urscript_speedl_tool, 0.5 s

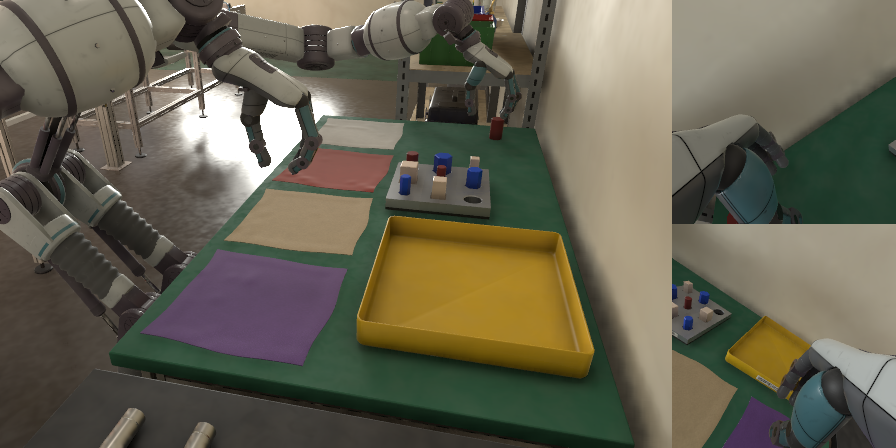R -87 292 775, 0 100 1, 97 0 -23, 33, tips 21 32 153, 30 84 154, 6 85 155. L 396 381 1352, -1 100 0, -97 -1 25, 59, tips 22 -18 153, 30 -98 155, 5 -98 154. Base. Camera 1303, 0 47 88, 100 0 0

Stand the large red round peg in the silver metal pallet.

speedl(in_tool([0.000, 0.000, 0.000, 0.00, 0.00, 0.00]), a=5) # right
rq_move(186) # right
set_thumb([0.000, 0.000, 0.000]) # right
set_index([0.000, 0.000, 0.000]) # right
set_middle([0.000, 0.000, 0.000]) # right
speedl(in_tool([-0.193, -0.049, 0.005, 0.02, 0.02, -0.02]), a=5) # left
rq_move(127) # left
set_thumb([0.000, 0.000, 0.000]) # left
set_index([0.000, 0.000, 0.000]) # left
set_middle([0.000, 0.000, 0.000]) # left
set_base([0.000, 0.000, 0.000])
